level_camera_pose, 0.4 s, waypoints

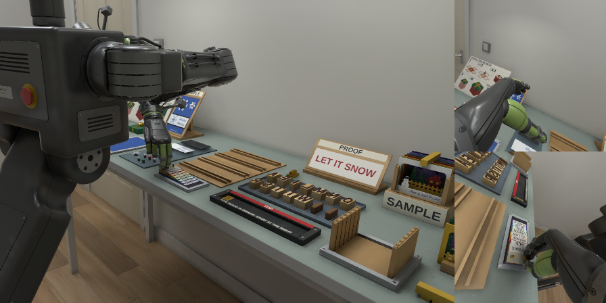R -186 365 1036, 1 100 -1, 40 -1 -92, 6, tips 16 36 124, 24 58 125, 6 57 125, -10 42 56, -22 42 51. L -262 55 1263, 85 51 8, -6 26 -96, 96, tips 15 12 123, 21 -106 124, 4 -106 125, -13 -107 122, -28 -104 102. Base. Camera 1229, 1 30 96, 100 -4 0
R454591509501600499540499408006t500500500i500500500m500500500r500500500l500500500 L435514566585551508494526404096t500500500i500500500m500500500r500500500l500500500 B500500500

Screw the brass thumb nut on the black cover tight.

R454591509500600500449500414000t501511497i498494498m499494497r500501500 L434514566586551508494526404096
